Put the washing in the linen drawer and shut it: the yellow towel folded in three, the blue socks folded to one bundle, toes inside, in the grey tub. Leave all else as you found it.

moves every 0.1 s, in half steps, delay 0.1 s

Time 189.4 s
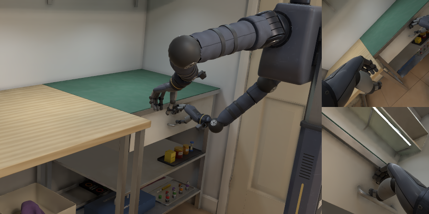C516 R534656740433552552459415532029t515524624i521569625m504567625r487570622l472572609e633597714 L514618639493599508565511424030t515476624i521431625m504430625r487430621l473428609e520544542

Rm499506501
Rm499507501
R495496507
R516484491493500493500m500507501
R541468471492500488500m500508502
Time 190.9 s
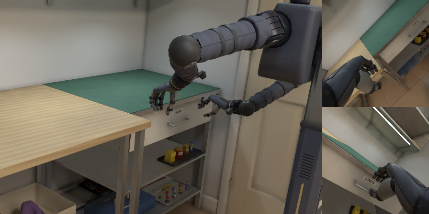C516 R564638717444571544444429544030t515524624i521569625m504569626r487570622l472572609e667592727 L514618639493599508565511424030t515476624i521431625m504430625r487430621l473428609e520544542

hold
hold
hold
hold
R500500500
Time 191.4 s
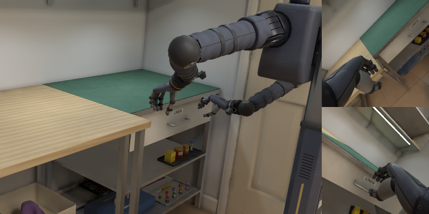C516 R564638717444571544444429543030t515524624i521569625m504569626r487570622l472572609e667592727 L514618639493599508565511424030t515476624i521431625m504430625r487430621l473428609e520544542

hold
hold
hold
hold
hold
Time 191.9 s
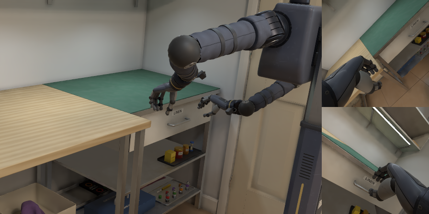C516 R564638717444571544444429543030t515524624i521569625m504569626r487570622l472572609e667592727 L514618639493599508565510424030t515476624i521431625m504430625r487430621l473428609e520544542

hold
hold
hold
hold
hold
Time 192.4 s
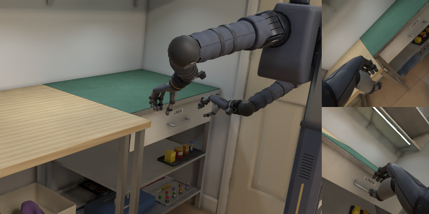C516 R564638717444571544444429543030t515524624i521569625m504569626r487570622l472572609e667592727 L514618639493599508565510424030t515476624i521431625m504430625r487430621l473428609e520544542

done
